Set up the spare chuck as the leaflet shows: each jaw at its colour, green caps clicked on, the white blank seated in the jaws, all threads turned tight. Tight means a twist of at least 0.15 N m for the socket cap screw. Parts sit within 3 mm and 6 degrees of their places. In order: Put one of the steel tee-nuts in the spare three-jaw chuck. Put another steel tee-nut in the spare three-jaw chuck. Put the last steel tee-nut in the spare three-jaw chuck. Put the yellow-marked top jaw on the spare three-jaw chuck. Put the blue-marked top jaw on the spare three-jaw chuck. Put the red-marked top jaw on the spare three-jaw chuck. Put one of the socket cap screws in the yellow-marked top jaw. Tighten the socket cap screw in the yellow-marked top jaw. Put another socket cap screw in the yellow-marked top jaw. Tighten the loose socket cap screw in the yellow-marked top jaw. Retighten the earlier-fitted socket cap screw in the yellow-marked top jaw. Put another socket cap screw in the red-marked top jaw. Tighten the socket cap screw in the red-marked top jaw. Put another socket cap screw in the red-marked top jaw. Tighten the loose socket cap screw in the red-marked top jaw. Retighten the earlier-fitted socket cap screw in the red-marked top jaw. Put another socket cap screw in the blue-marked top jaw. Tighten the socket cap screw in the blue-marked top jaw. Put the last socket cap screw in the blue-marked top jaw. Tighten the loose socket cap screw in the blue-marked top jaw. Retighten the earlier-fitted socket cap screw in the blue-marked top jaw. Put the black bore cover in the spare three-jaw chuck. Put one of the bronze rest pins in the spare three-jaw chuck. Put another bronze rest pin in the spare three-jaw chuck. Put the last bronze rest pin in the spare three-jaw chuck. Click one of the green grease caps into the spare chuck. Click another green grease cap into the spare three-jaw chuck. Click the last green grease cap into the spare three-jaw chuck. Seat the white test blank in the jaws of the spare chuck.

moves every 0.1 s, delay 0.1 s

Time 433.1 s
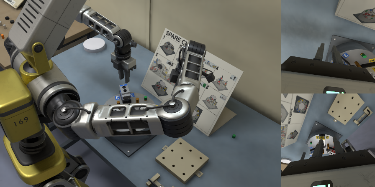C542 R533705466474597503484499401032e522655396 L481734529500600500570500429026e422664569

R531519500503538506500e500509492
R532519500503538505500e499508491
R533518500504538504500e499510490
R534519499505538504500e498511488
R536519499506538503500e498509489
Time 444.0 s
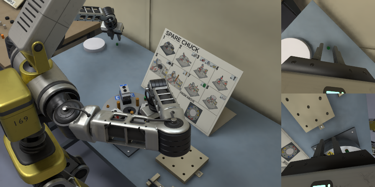C542 R514734455500600500413500451026e520659386 L465748636511591540596500473032e402676575

hold
L502507500
L504514499
L503517499
L501515499501500500500
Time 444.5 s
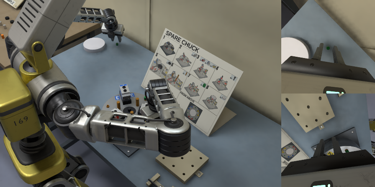C542 R514734455500600500413500451026e520659386 L466751636511591540596500473032e404677575

L500509500
hold
hold
L501500500500500500468
hold
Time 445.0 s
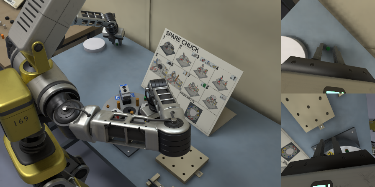C542 R514734455500600500413500451026e520659386 L467755636511590541596500473032e405679574

hold
hold
hold
hold
L500492491500501500500e493488503
L500484480500503500500e484482506
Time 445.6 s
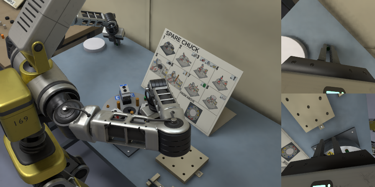C542 R514734455500600500413500451026e520659386 L467755635511590541596500473012e405679574

L500483463500508500500
L500487448499514501500
L500489441499519501500
L501490439499522500500
L502490438499525500500
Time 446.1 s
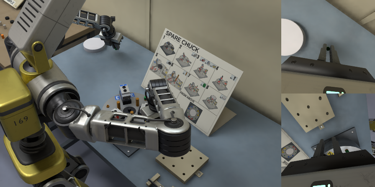C542 R514734455500600500413500451026e520659386 L467747611521590537587500451012e392671577

L502490437500528500500
L501489436500530500500
L501490436499532501500
L502490437499534501500e493494499
L501490436500534500500e498494499
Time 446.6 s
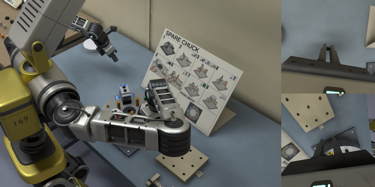C542 R514734455500600500413500451026e520659386 L468741576537591521549501413012e381669577

L501490435500534500500e502496500
L500490436499534500500e507496500
L500489436499534500500
L499489436499533500500
L499489436500531501500
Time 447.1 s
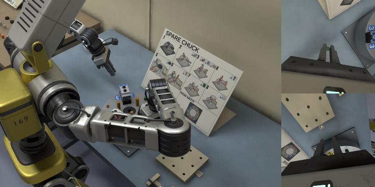C542 R514734455501600500413500451026e520659386 L468735541542591495487500401012e383666577

L499489437500529500500
L498490437500527500500e538491497
L497490437499524500500e545489492
L498490438499521501500
L498493442499517500500
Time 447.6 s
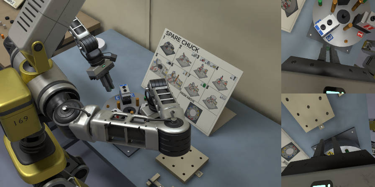C542 R514734455501600500413500451026e520659386 L467729506534591475440500420012e402661575

L498501457500511500500
L499508474500506500500
R500500500 L500507489
hold
L500500500
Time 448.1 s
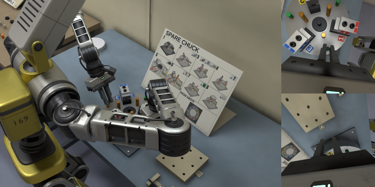C542 R514734455500600500413500451026e520659386 L467731490529591470429500430012e420662569

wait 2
L499500500
L498501500
L498503501
L499505501
L500505500
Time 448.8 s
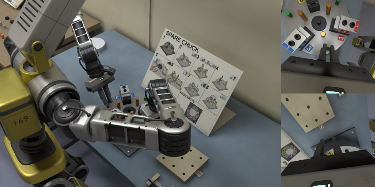C542 R514734455500600500413500451026e520659386 L466731490529591470429500430012e420662569

L500506500
L500506500
L500508500
L500510500
L501500500500500500500
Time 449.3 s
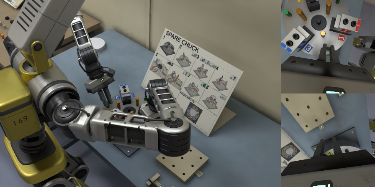C542 R514734455501600500413501451026e520659386 L466733490530591470429501430012e420664569

L501496499
hold
hold
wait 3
L500502500500500501500
L500504500
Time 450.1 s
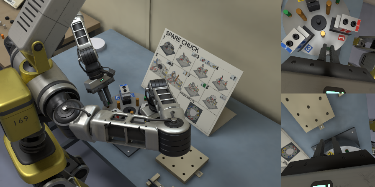C542 R514734455501600500413500451026e520659386 L466733490530591470429501430012e420664569

L500506501500500501500
L500508501
L500507500
L500507500
hold
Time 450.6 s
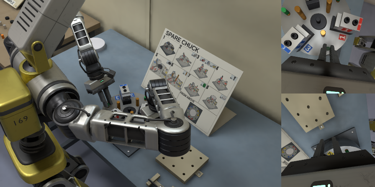C542 R514734455501600500413500451026e520659386 L466734490529591470429500430012e420665570

L501500500500500500500
L500500500500500501500
hold
hold
hold
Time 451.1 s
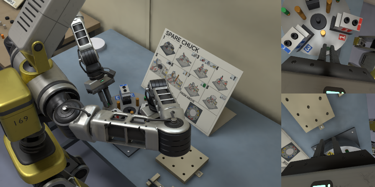C542 R514734455500600500413500451026e520659386 L466734490529591470429499430012e420665570

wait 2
L500502500501500500500
L500503500
L501505500
L501506500
L500507500
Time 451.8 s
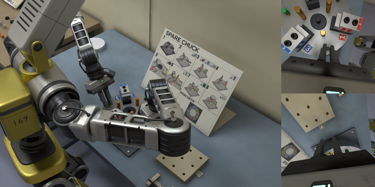C542 R514734455501600500413501451026e520659386 L466734490529591470428500430012e420665569

L500509500501499501500
L500510500
L501500500500500500500
hold
hold
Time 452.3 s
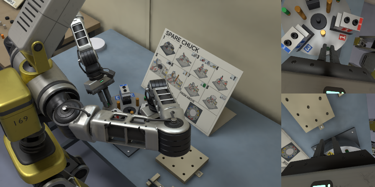C542 R514734455500600500413500451026e520659386 L466734490530591470429500430012e420665570

L501500500500500500500
hold
hold
L501500500500500501514
hold
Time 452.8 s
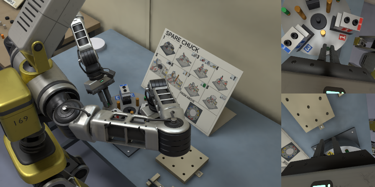C542 R514734455501600500413500451026e520659386 L466734490529591470429500430015e420665569

hold
hold
L499499500
L499492500
L500483500
L500475501501498500500
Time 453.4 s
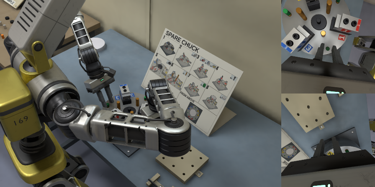C542 R514734455500600500413500451026e520659386 L466732490529591470429500430026e420664569

L499472508501495500500
L495478529500490500500
L490488551500484500540
L488499561500478500540
L488506563500475500540e435508510
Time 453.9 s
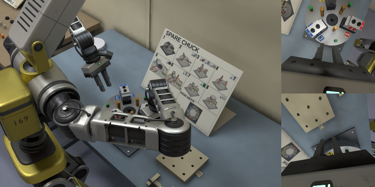C542 R514734455500600500413500451026e520659386 L463721506534591477444500417044e405658574

L488510564501472501533e441509504
L488510565501469501500e446511499
L487510565501465501500e453512496
L487510565501463501500e462511494
L487510565501462501500e469509494
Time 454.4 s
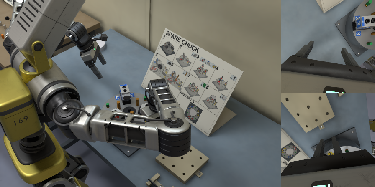C542 R514734455500600500413500451026e520659386 L456726541540592500499500400092e374663576

L486510565500461501500e476508494
L485510565500460501500e485503495
L484510565501460501500
L485509565501461500500
L484510564500461500500
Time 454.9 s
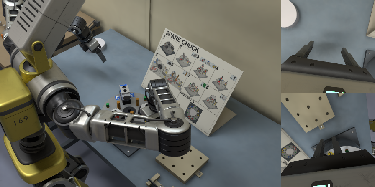C542 R514734455500600500413500451026e520659386 L448731576528592526567501426092e362667573

L484509563500462500500
L484509562500463501500
L484509562500465501500
L484510561500468500500e521498505
L485509560501471500500
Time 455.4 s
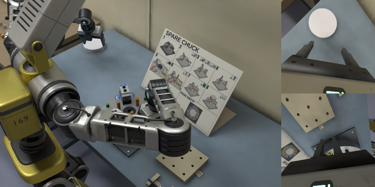C542 R514734455501600500413500451026e520659386 L438737610504593537599501486092e367668574

L486508560501473500500
L486510559500478500500
L488510555500482500500
L491511542501488499500
L496512527501494499500
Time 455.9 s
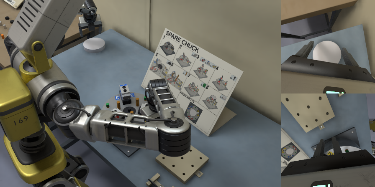C542 R514734455501600500413500451026e520659386 L430742642488593536595501530092e382669577

L498508514501498500500
hold
hold
L501500500500500500500
L501500500
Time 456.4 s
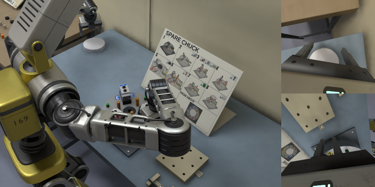C542 R514734455501600500413500451026e520659386 L429745647487592536594500533092e388672577

hold
L501501499
L501510498
L502519496499501499500
L502522497
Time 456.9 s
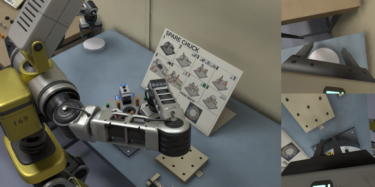C542 R514734455500600500413500451026e520659386 L429748646487593536594500533092e389673577

L501520497500500500500
L502512494
L503504491
L505500487
L506500483
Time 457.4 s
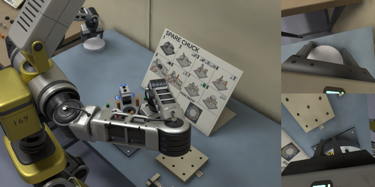C542 R514734455500600500413500451026e520659386 L431754643488593535594500533092e390676577

L508500477
L509500472e493493501
L511500466e494493501
L514500461e494495500
L514500459e496497500
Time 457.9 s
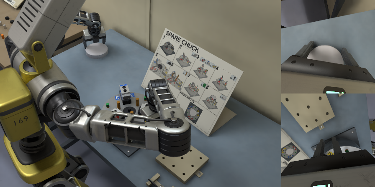C542 R514734455500600500413500451026e520659386 L436754628488593536594500533092e386673577

L514500458e500497500
L515501457e503497500
L515501458e506499500
L515501458e508500500
L515501458e512500500
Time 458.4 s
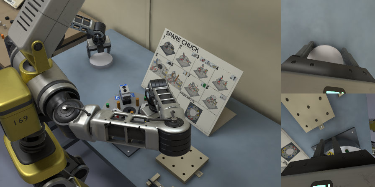C542 R514734455501600500413500451026e520659386 L444754605488593536594500533092e386671577

L514500458e514498500
L514500458
L515500458
L515500458
L514500460
